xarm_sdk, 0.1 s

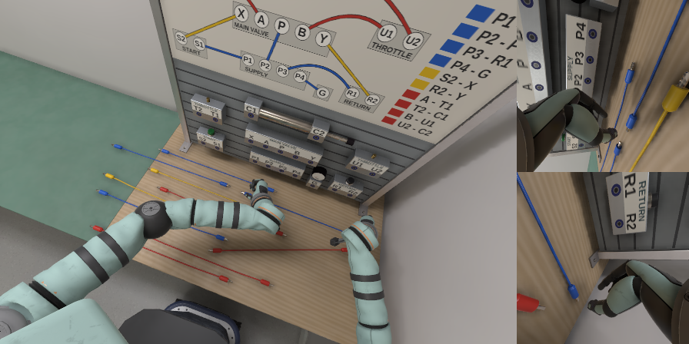R 601 -452 62, -3 -57 -82, 100 -6 1, 13, tips 13 21 105, 13 57 105, 5 37 63. L 612 -34 57, 16 56 -81, -99 6 -16, 13, tips 13 -22 104, 13 -57 105, 5 -36 62. Base. Camera 257 -95 809, 50 6 -86, 31 -94 11
right.set_servo_cartesian([601.3, -452.3, 62.5, 179.5, 34.9, 86.5])
right.set_gripper_position(137)
right.move_thumb(12.9, 21.3, 104.8)
right.move_index(13.3, 57.1, 105.4)
right.move_middle(5.2, 36.5, 62.7)
left.set_servo_cartesian([612.2, -33.7, 57.3, -169.0, 34.5, -86.9])
left.set_gripper_position(132)
left.move_thumb(12.5, -21.6, 104.3)
left.move_index(12.9, -57.2, 105.3)
left.move_middle(4.9, -36.4, 62.5)
base.move(0.0, 0.0, 0.0)

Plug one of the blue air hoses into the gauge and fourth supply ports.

right.set_servo_cartesian([601.2, -451.7, 46.4, 179.6, 34.9, 87.6])
right.move_thumb(12.4, 21.0, 104.5)
right.move_index(13.2, 57.3, 105.4)
right.move_middle(5.2, 36.6, 62.2)
left.set_servo_cartesian([613.1, -32.7, 43.5, -169.0, 34.5, -86.9])
left.set_gripper_position(129)
left.move_thumb(13.0, -21.8, 104.1)
left.move_index(13.2, -57.0, 104.8)
left.move_middle(5.3, -36.4, 62.3)
